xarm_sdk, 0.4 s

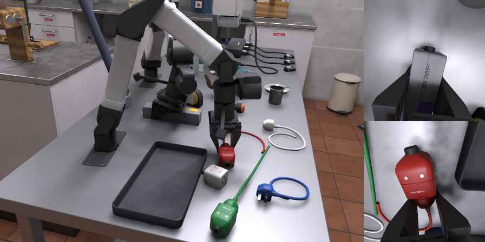R 405 -289 15, 7 7 -99, -99 -9 -8, 34. L 158 -75 16, -25 3 -97, 14 99 0, 44. Camera 370 -1062 488, -10 89 -45, 99 13 3
right.set_servo_cartesian([404.8, -288.7, 14.5, -175.4, 3.8, -84.4])
right.set_gripper_position(380)
left.set_servo_cartesian([157.7, -75.0, 16.2, -179.9, -14.3, 172.2])
left.set_gripper_position(495)

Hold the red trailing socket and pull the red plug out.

right.set_servo_cartesian([404.8, -288.7, 14.6, -175.3, 3.8, -84.5])
right.set_gripper_position(267)
left.set_servo_cartesian([167.7, -44.2, 16.2, -179.9, -14.3, 145.8])
left.set_gripper_position(380)
